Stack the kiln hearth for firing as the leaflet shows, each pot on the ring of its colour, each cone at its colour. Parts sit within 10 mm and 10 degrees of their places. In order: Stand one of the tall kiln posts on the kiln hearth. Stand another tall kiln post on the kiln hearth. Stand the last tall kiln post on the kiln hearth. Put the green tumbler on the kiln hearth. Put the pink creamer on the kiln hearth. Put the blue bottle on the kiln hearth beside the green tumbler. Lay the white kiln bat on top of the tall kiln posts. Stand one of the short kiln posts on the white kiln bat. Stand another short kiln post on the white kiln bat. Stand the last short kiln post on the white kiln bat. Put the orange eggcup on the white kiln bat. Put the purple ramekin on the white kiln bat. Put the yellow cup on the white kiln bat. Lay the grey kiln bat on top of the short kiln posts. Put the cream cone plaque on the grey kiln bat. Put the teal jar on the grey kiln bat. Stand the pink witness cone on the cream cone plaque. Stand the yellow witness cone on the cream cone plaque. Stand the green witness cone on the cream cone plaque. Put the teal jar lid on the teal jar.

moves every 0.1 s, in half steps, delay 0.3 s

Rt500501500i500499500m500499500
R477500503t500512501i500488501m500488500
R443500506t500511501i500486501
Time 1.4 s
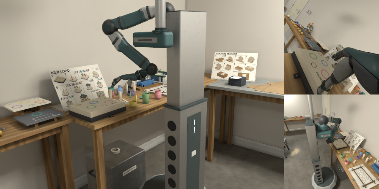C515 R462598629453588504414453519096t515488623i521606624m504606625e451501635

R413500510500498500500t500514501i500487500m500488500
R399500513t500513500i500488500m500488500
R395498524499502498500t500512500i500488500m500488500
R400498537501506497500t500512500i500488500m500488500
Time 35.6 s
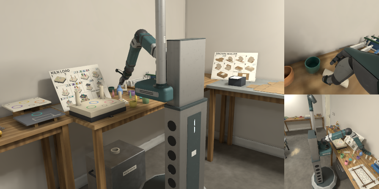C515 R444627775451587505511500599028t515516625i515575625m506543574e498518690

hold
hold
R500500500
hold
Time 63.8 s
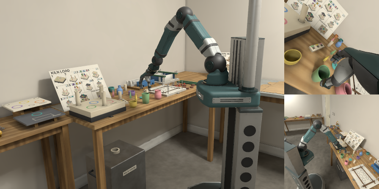C515 R501608682500600500434500575070t515504624i521589625m504590625e561488621

R498554501
R500548500
R500538500
R500526500
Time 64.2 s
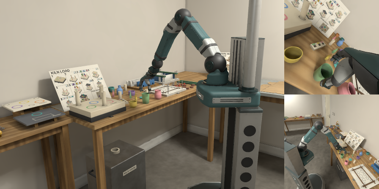C515 R501615682500600500434500575070t515504624i521589625m504590625e559490623

R500512500
R500504500
hold
hold
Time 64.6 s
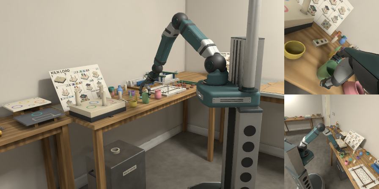C515 R501622682500600500434500575070t515504624i521589625m504590625e555495627

hold
Rt500505500i500494500m500495500
hold
Rt500505500i500494500m500495500
Rt500504500i500494500m500495500
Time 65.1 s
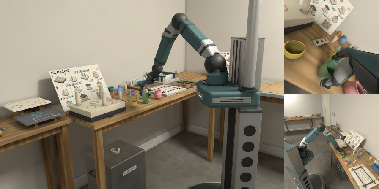C515 R501622682500600500434500575070t515504624i521589625m504590625e555496627

Rt500504500i500494500m500495500
Rt500504500m500495500
Rt500504500i501495500m500495500
Rt500504500i501495500m500495500
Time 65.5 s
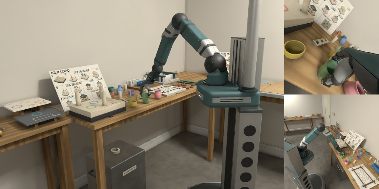C515 R501622682500600500434500575057t515510624i521581625m504583625e555496627

Rt500504500i500499500m500495500
Rt500499500i500501500m500495500
Rt500503500i500498500m501500500
Rt500508499i500495500m500499499
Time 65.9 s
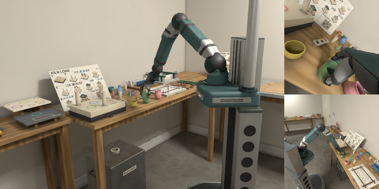C515 R501622682500600500434500575049t515513625i522576625m504577625e555496627

Rt500511499i500494499m500499499
Rm500497499
Rt500510499i499493499m500496499
hold
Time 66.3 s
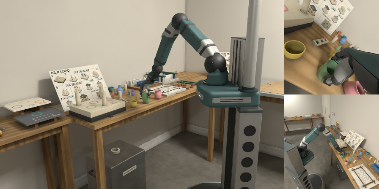C515 R501622682500600500434500575048t515514624i521576625m504577625e555496627

Rt501510499
hold
hold
R494466492500498500500
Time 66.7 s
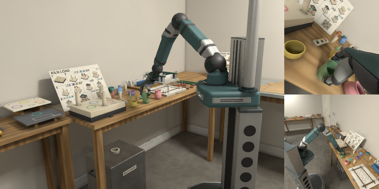C515 R501622682500600500434500575047t515514624i521576625m504577625e555496627

R484436481500496500500
R470426459500490500500
R456432439500484500500
R450436431500482500500
R451436429500482500500
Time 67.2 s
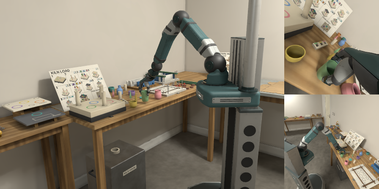C515 R500616680500600500432500574047t515514624i521576625m504576625e557492623

R451436424500482500500
R451440424498482501500
R442444426498482501500
R436448427500482500500
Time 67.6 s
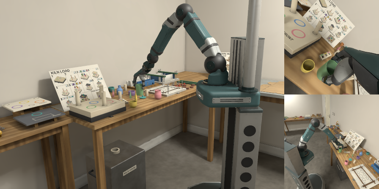C515 R490601666500600501423500564047t515514624i521576625m504576625e560484612

R429454431500480500500
R422458434500482500500
R416466440498484501500
R411474444500484500500
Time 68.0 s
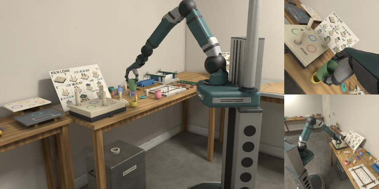C515 R478589651500600500415500553047t515514624i521576625m504576625e562479602

R404480448500484500500
R402486453500486500500
R401492456501488502500
R401496458501488502500
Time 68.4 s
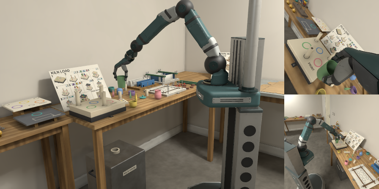C515 R460581638500600500409500541047t515514624i521576625m504576625e556481599

R403500455501488502500
R406506451501488502500
R414524449501490502500
R425546453499490503500
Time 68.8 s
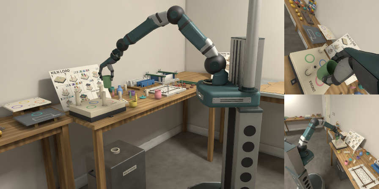C515 R439579629500600500405500531047t515514624i521576625m504576625e543490598

R448570468
R471586483500496500500
R488578495
R496558497
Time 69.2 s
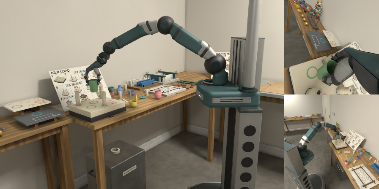C515 R420584618500600500403500523047t515514624i521576625m504576625e530503596

R502530499
hold
hold
hold
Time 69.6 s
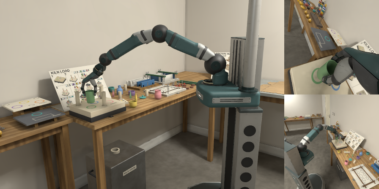C515 R416600616501600500402501521047t515514624i521576625m504576625e524513596

hold
R500512500498502501500
R498524501496504502500
R498524501
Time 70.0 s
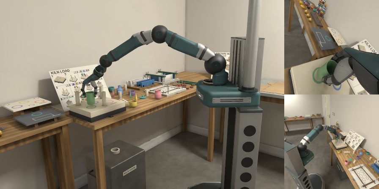C515 R416601616500600500402500521047t515514624i521576625m504576625e524513596

R500516500t499510499i500494499m500497500
R503508501
R501504502
hold
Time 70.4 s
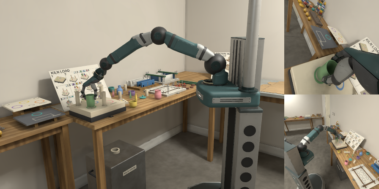C515 R415606616500600499403500523047t515514624i521576625m504576625e523515597

R500500500500500500500
Rt501507499i500495499
Rt500502500i500498500m500499500
Rt500499500i500501500m500501500
Rt500497500i500503500m500504500
Rt500495500i500505500m500506500
Rt500490500i500512500m500511500
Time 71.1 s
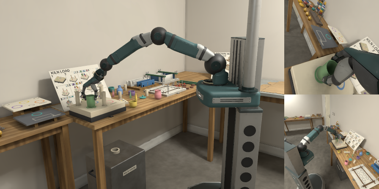C515 R416606616500600499403500523048t514513624i521576625m504577625e522515597

Rt501494500i500510500
hold
hold
hold
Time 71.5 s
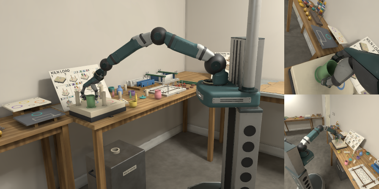C515 R416607616500600499403500523064t514506624i521585625m504585626e522515597

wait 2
R500462500t500499500i500501500m501501500
R504426503
R520414517500504500500t500499500i500501500
R539426534500506500500
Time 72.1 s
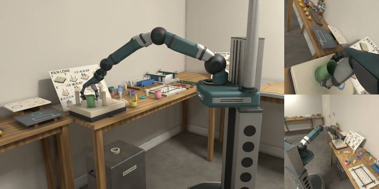C515 R416606616500600499403500523068t515505624i521588625m504589625e522515597

R559458551500510500500
R576494562500512500500
R583512570499514498500
R583516572499516498500
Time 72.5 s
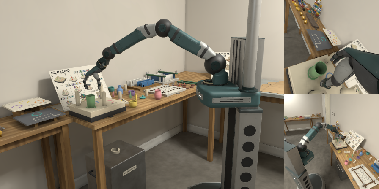C515 R421589621499600499404499526070t515504624i521589625m504590625e529505597

R583518572500516500500
R583518572502516499500
R583518572501516497500
R583516572499516498500
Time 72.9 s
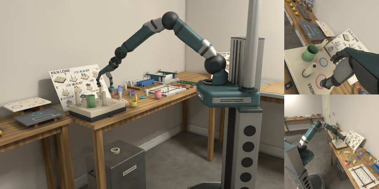C515 R440591636499600499407499537070t515504624i521589625m504590625e538495602

R584516574500518500500
R584516574500518500500
R584518574499518498500
R584518574501520497500
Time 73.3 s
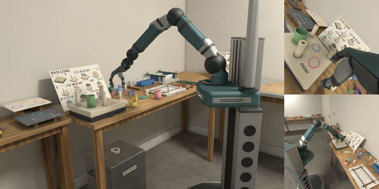C515 R458595651499600499413499549070t515504624i521589625m504590625e546490606

R586518573502520499500
R586516573502520499500
R584516574500520500500
R584516574499520498500
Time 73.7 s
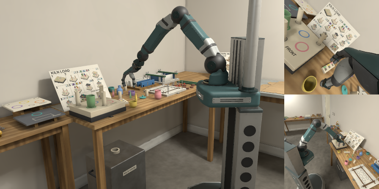C515 R476599666499600499421500561070t515504624i521589625m504590625e553488612

R586518573499520498500
R586516573502520499500
R586516573502520499500
R585516571500522500500
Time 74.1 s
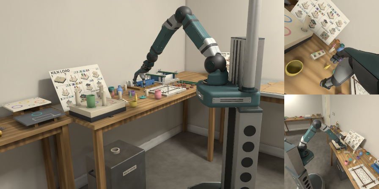C515 R494603682499600499432500573070t515504624i521589625m504590625e559487618

R585518571500522500500
R583516568502520499500
R568512555502514499500
R549510540500510500500
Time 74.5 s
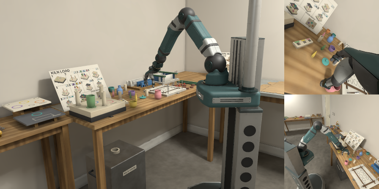C515 R512606697499600500444500583070t515504624i521589625m504590625e565489625

R527504522500506500500
R511500508
hold
hold
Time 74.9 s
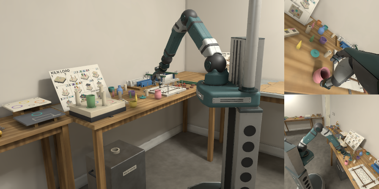C515 R525609707500600500453500589070t515504624i521589625m504590625e569491631

hold
R500526500
R500554500
R500566500
R500562500
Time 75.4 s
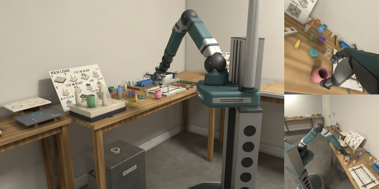C515 R525609708500600500454500589070t515504624i521589625m504590625e570491631

R500548500
R500536500
hold
R500504500
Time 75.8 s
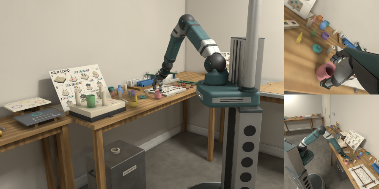C515 R525622708500600500454500589070t515504624i521589625m504590625e566498638

hold
hold
hold
Rt500505500i500494500m500495500
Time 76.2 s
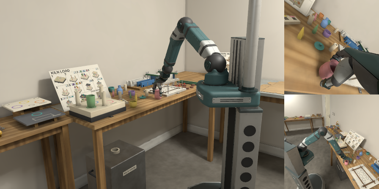C515 R525626708500600500454500589070t515504624i521589625m504590625e565501640

hold
Rt500505500i500494500m500495500
Rt500505500i500494500m500495500
Rt500504500i500495500m500495500
Rt500504500i500495500m500495500
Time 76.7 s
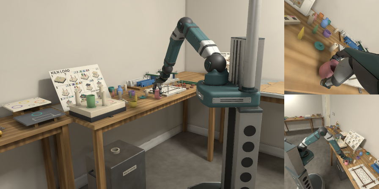C515 R525626708500600500454500589063t515507624i521585625m504586625e565501640

Rt500504500i500495500m500495500
Rt500504500i500495500m500495500
Rt500499500i500501500m500495500
Rt500501500i500499500m500499500
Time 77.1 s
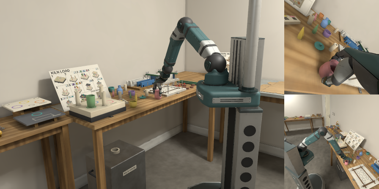C515 R525626708500600500454500589053t515512624i521579625m505580626e565501640

Rt500506500i500497500
Rt500511499i500494499m500499499
Rm500497499
Rt501510499i499493499m500495499
hold
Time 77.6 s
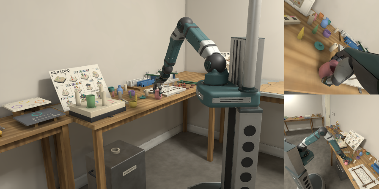C515 R525626708500600500454500589049t515513625i521576625m505577626e565501640

hold
R488472490500496500500m500496499
R473448478500492500500
R450454458500488500500
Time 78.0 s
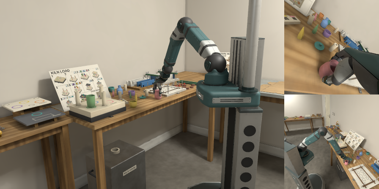C515 R525626708500600500454500589047t515514624i521576625m504577625e565501640

R427470445500482500500
R417478439500480500500
R417480437500480500500
R416480435500480500500
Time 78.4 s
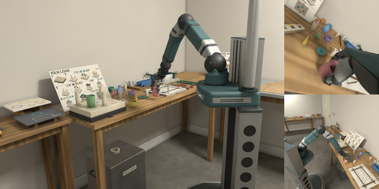C515 R519619703500600500449500586047t515514624i521576625m504576625e564496634

R414480436498480501500
R413480434498480501500
R415478433500480500500
R416478435500480500500
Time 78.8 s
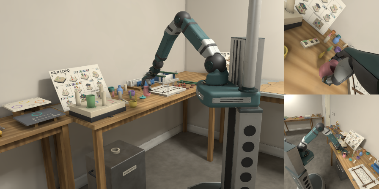C515 R502614690500600501436499577047t515514625i521576625m504576625e558493627

R416480435500480500500
R415480433500482500500t499510499
R415478433498482501500
R417478432500482500500
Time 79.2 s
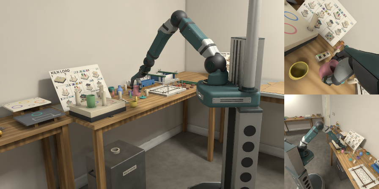C515 R483610676500600500425500566047t515514625i521576625m504576625e552493620

R417480434500482500500
R416480435501482502500
R416480435501484502500
R417484434498484501500
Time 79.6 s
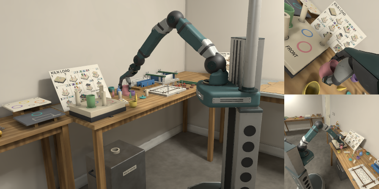C515 R465605662500600500416500555047t514514624i521576625m504576625e546494613

R425492439500486500500
R450512458501490502500
R478530480
R495524494
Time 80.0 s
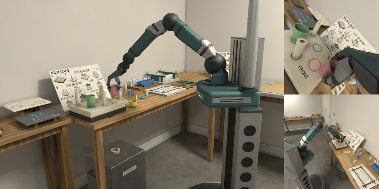C515 R447601648500600500410500543047t514514624i521576625m504576625e539497608

hold
R499500498500500500500
hold
hold
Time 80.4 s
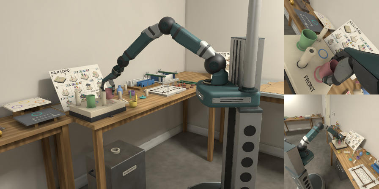C515 R440605643500600500408500539047t514514624i521576625m504576625e535502607

R501510502497504499500
R503520501496506500500t502510499i500494499
R500522500
R500516500498502501500
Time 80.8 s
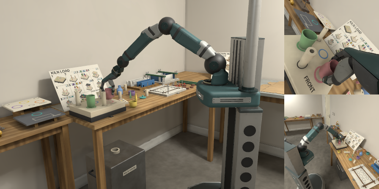C515 R440605643500600500408500539047t514514624i521576625m504576625e534502607

R500508500
hold
hold
R502500499t500508499i500495499m500498499
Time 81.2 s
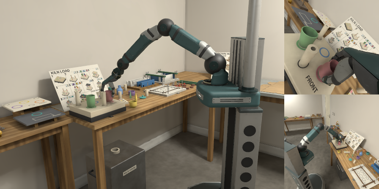C515 R440610643500600498409501542047t515514625i521576625m504576625e533504608

Rt500503500i500498500m500499500
Rt500499500i500501500m500501500
Rt500497500i500503500m500503500
Rt500495500i500505500m500505500
Rt500490500i500512500m500511500
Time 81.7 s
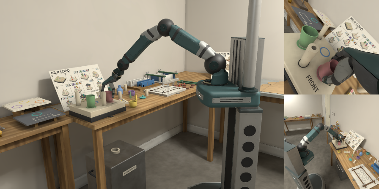C515 R440610643500600498409501542047t515514625i521576625m504577625e533504608

Rt500493500i500510500
Rt500497500i500506500m500506500
hold
hold
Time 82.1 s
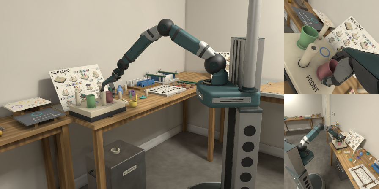C515 R440610643500600498409501542059t515508625i521582625m504583625e533504608

R500464500
R502426504
R517412516500504500500
R534420532498508501500
